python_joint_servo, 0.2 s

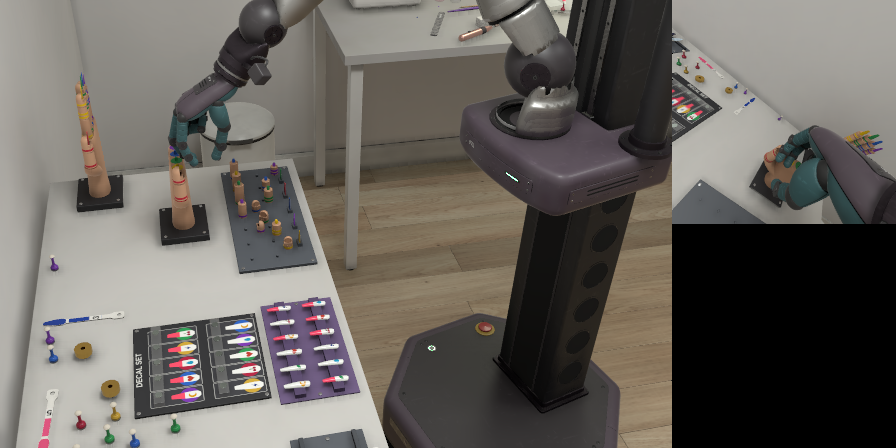R joints 46 35 33 98 -33 18 16, 599 -162 943, 0 3 -100, 98 -19 -1, 23, tips 15 28 124, 24 66 125, 6 66 125, -10 40 66, -22 39 60. Torso joints 653. Base. Camera 923 955 1629, -37 -72 -58, -89 45 1
arm.servo_j([0.798, 0.608, 0.583, 1.705, -0.575, 0.315, 0.287])
arm.gripper.move(0.023)
arm.move_thumb(0.015, 0.028, 0.124)
arm.move_index(0.024, 0.066, 0.125)
arm.move_middle(0.006, 0.066, 0.125)
arm.move_ring(-0.010, 0.040, 0.066)
arm.move_little(-0.022, 0.039, 0.060)
torso.move(0.653)
base.move(0.000, 0.000, 0.000)

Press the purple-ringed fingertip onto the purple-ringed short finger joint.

arm.servo_j([1.019, 0.641, 0.760, 1.857, -0.590, 0.229, 0.044])
arm.move_little(-0.021, 0.039, 0.060)
